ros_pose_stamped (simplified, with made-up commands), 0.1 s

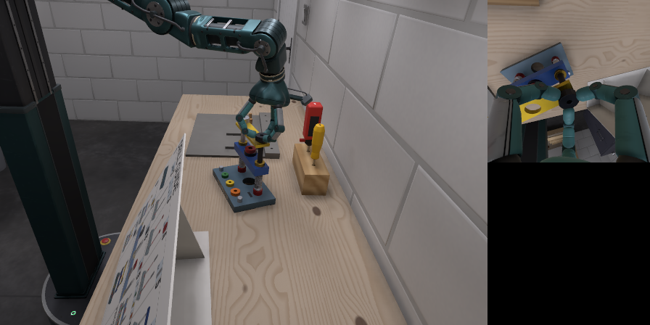R 588 -278 184, -17 -24 -96, -52 -80 29, 27, tips 0 -23 135, 18 11 135, -18 10 135. Base. Camera 500 -1008 547, 6 86 -51, 100 -4 4
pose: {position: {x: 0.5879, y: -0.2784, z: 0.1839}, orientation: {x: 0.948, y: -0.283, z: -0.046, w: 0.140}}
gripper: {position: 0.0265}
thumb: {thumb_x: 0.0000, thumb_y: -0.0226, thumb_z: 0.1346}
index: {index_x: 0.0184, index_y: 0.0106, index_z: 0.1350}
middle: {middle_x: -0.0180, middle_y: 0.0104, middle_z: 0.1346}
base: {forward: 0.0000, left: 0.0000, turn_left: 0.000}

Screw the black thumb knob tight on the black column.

pose: {position: {x: 0.5866, y: -0.2772, z: 0.1847}, orientation: {x: 0.844, y: -0.516, z: -0.080, w: 0.126}}
gripper: {position: 0.0115}
thumb: {thumb_x: 0.0000, thumb_y: -0.0182, thumb_z: 0.1324}
index: {index_x: 0.0106, index_y: 0.0060, index_z: 0.1298}
middle: {middle_x: -0.0112, middle_y: 0.0055, middle_z: 0.1298}
base: {forward: -0.0002, left: 0.0000, turn_left: 0.000}
